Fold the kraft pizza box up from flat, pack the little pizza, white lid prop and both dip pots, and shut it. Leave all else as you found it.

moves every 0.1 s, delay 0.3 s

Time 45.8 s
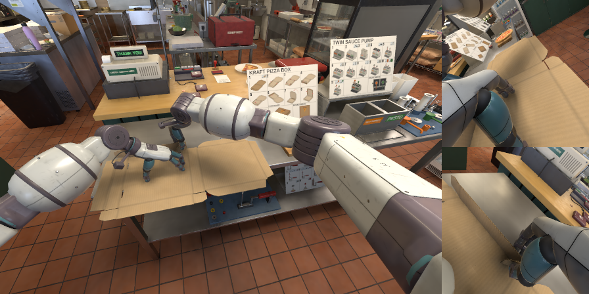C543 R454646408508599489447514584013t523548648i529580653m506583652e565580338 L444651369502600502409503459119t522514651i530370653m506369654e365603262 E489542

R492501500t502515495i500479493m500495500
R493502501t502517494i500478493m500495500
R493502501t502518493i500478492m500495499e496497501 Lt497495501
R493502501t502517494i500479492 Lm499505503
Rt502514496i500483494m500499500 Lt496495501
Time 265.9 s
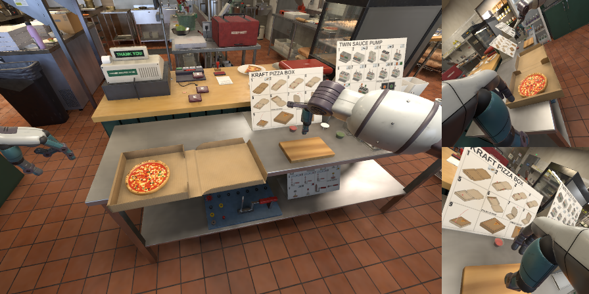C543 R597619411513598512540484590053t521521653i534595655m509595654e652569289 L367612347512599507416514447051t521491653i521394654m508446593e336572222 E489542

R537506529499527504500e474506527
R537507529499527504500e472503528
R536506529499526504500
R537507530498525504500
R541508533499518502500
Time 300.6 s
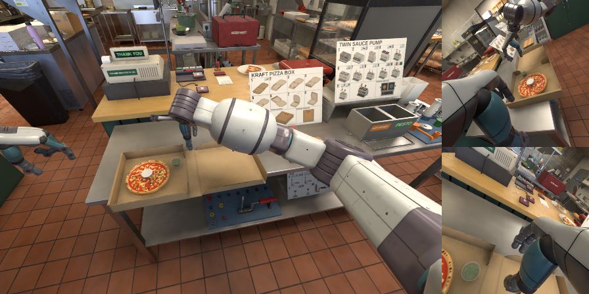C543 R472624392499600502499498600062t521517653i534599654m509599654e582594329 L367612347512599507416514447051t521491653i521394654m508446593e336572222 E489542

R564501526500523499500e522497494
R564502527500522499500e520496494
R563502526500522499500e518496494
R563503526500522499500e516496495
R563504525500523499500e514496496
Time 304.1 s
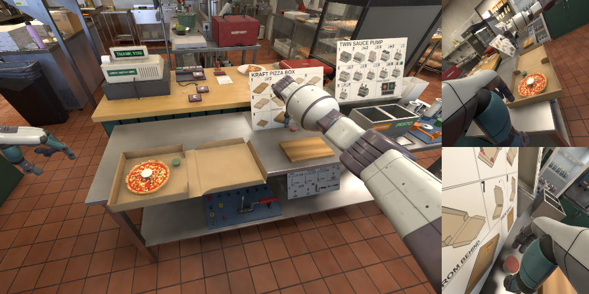C543 R600645446501600500598499521062t521517653i534599654m509599654e598586327 L367612347512599507416514447051t521491653i521394654m508446593e336572222 E489542

R500501500
Rt500503500i500498500m500499500
Rt500506500i500495500m500495500
Rt500509500i500492500m500492500
Rt500511500i500490500m500490500
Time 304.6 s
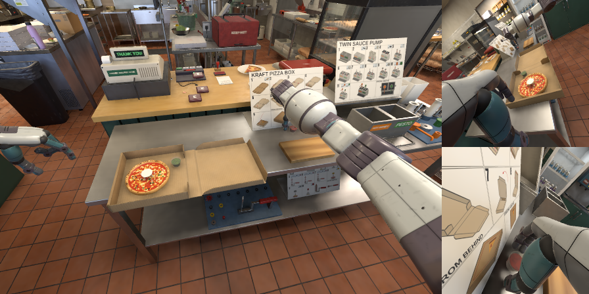C543 R600649446502600500598498521062t521517653i534599654m509599654e597588327 L367612347512599507416514447051t521491653i521394654m508446593e336572222 E489542

Rt500511500i500489500m500489500
Rt500510500i500490500m500490500
Rt500499500i500501500m499500500
Rt501504499i499501500m499499499
Rt501510497i499499499m500497498
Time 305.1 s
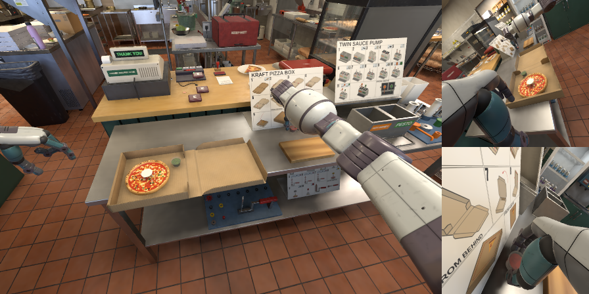C543 R600649446502600500598498521037t521529653i534586655m509587654e597588327 L367612347512599507416514447051t521491653i521394654m508446593e336572222 E489542

Rt501512497i499495499m500495498
Rt501513498i500492499m500492498
R500498500t500509498i500494499
R500496500t500507499i500495499m500493499
R500491500i499497499
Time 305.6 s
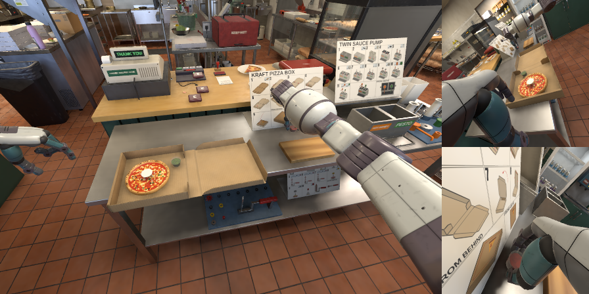C543 R600649446502600500598498521035t522531653i533586654m509588654e597588327 L367612347512599507416514447051t521491653i521394654m508446593e336572222 E489542

R500487499
R500478497m500495498e510491499
R501471494e515489498
R502466493t500509498
R502469493t500511497i500496499m500494498
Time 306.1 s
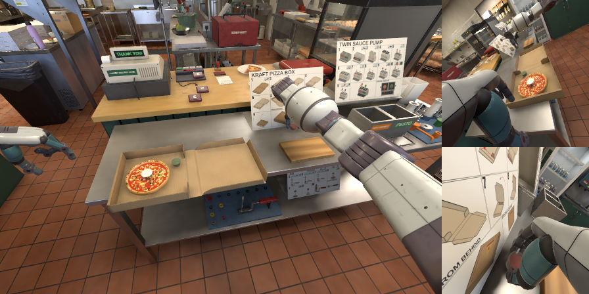C543 R600645446502600501598498521035t522530653i534584654m509586655e598587327 L367612347512599507416514447051t521491653i521394654m508446593e336572222 E489542

R502479496t500512497m500493498
Rt500513497i499495499
hold
Rt500508499i499498500m500495499
R500499500
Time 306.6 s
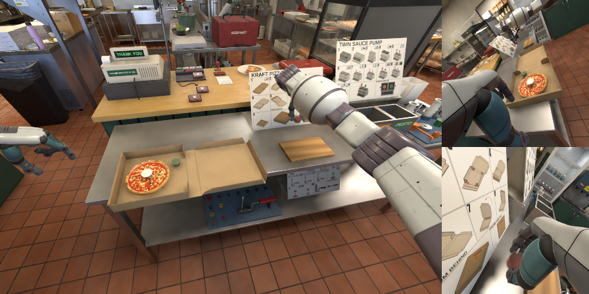C543 R601631443502600501598498521034t521530653i534584654m509586654e604582326 L367612347512599507416514447051t521491653i521394654m508446593e336572222 E489542

hold
Rm500494498
hold
L500500500
hold
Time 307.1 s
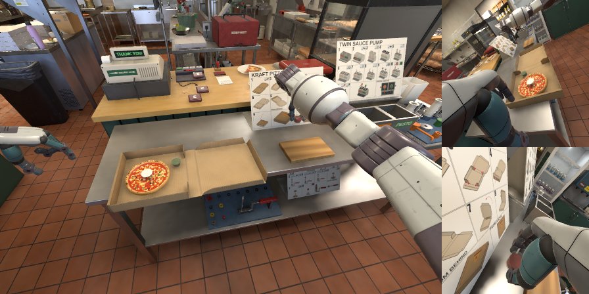C543 R601631443502600500598498521035t521530653i534585655m509587655e604582326 L367612347512599507416514447051t521491653i521394654m508446593e336572222 E489542

hold
R484493490500493500500
R468486480500486500500
R457486472500481500500e526507484
R453490470500481500500t500510498i500496499e522506485
R450495469499480500500t500511498m500493498e518506487 L500500499
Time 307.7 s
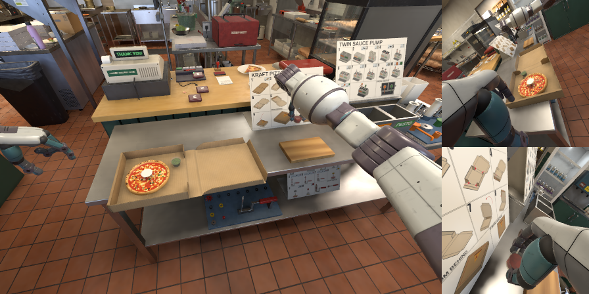C543 R599631442502600500597498524035t521530653i533584655m509586654e606583325 L367612347512599507416514447051t521491653i521394654m508446593e336572222 E489542

R449498469499480501500t500513498i499495499m500492498e514507488
R450499469498480501500t500513497e511507490
R450498469499480501500e508506492
R449498468499480501500e506505494
R449498468499480501500e503504495
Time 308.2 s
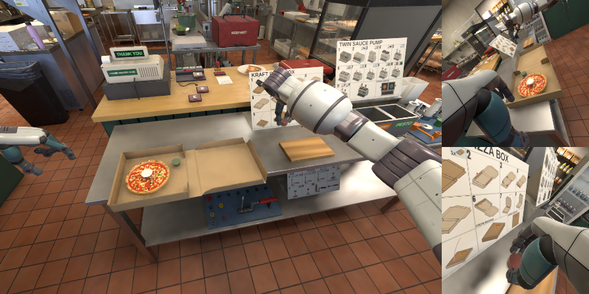C543 R575626428502600502584497554034t521530653i534584654m509586654e616586317 L367612347512599507416514447051t521491653i521394654m508446593e336572222 E489542

R449499469499480501500e501505497
R450500469499480501500e499505498
R450501469499479500500e497506500
R449499469499479500500e495504501
R449500469499480501500e493505502
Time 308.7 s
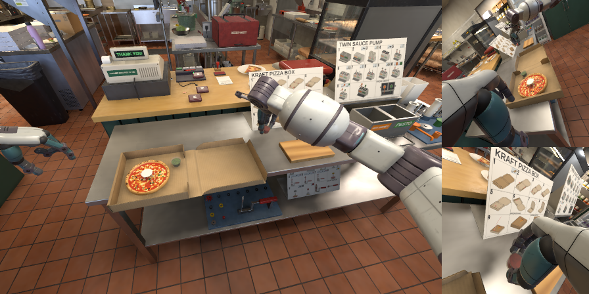C543 R550625413502600502561497579034t521531653i533584654m509587655e619589314 L367612347512599507416514447051t521491653i521394654m508446593e336572222 E489542

R449499469499480501500e491505503
R449501469499480501500e489506504
R449502469499480501500e488506505
R450502469500480501500e486506505
R450502469500480500500e485506506
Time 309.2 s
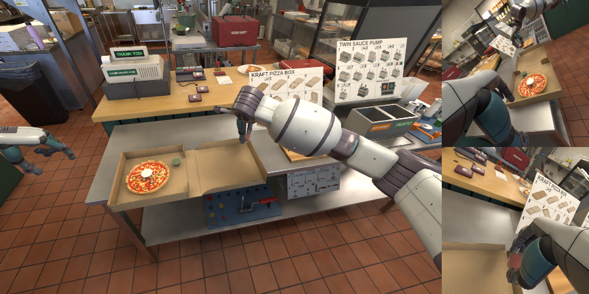C543 R525625397501600502530498595034t521531653i533584654m509587655e616592315 L367612347512599507416514447051t521491653i521394654m508446593e336572222 E489542

R450502469500480500500e483506506
R450504469499480501500e480507507
R450505470499485501500t500510498i499496499e476509508
R450507470499490501500t500512497e469511509
R450508470500495501500t500510498m500493498e463514509
